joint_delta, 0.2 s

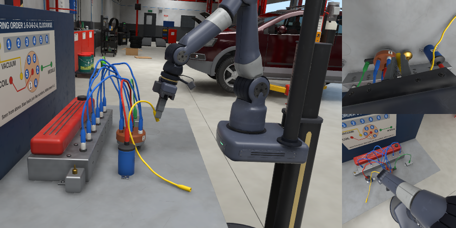R joints -21 19 109 -6 38 15, 432 130 981, 25 3 -97, -17 99 -1, 11. Torso joints 518. Base. Camera 456 1227 1293, -6 -96 -27, -100 5 6

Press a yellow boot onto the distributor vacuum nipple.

R456539498347407757489 B500500500
